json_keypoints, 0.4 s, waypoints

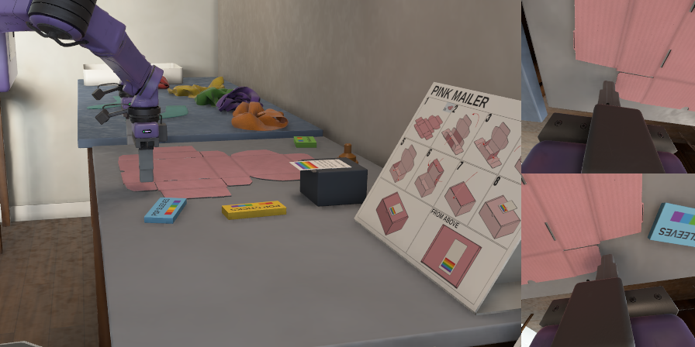R 397 -224 39, 0 0 -100, -3 -100 0, 0. L 411 188 40, 0 0 -100, -3 -100 0, 0. Base. Camera 227 -1653 401, 28 93 -24, 96 -29 1
{"right": {"points": [397.0, -223.9, 159.5, 397.4, -214.0, 39.4, 396.7, -234.0, 39.5]}, "left": {"points": [410.4, 187.6, 159.6, 410.6, 177.7, 39.6, 411.3, 197.7, 39.6]}, "base": [0.0, 0.0, 0.000]}

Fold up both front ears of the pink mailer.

{"right": {"points": [396.6, -220.7, 131.5, 397.1, -210.5, 11.5, 396.5, -230.5, 11.5]}, "left": {"points": [410.3, 182.3, 131.2, 410.4, 172.5, 11.2, 411.1, 192.5, 11.2]}}
